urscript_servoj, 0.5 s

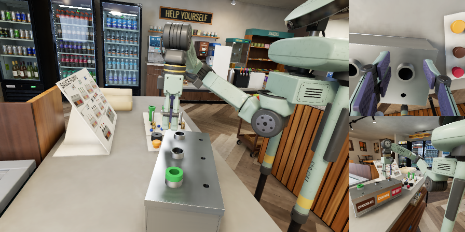R joints 42 110 -62 109 118 -107 77, 606 124 180, 1 1 -100, 0 -100 -1, 52. Torso joints 605. Base. Camera 607 688 397, -2 -94 -34, -100 -1 8
servoj([0.7280, 1.9118, -1.0859, 1.9014, 2.0649, -1.8739, 1.3364])
rq_move(145)
set_torso([0.605])
set_base([0.000, 0.000, 0.0000])

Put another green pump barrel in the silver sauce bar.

servoj([1.0613, 1.8903, -1.0810, 1.9502, 2.0644, -1.8702, 1.0453])
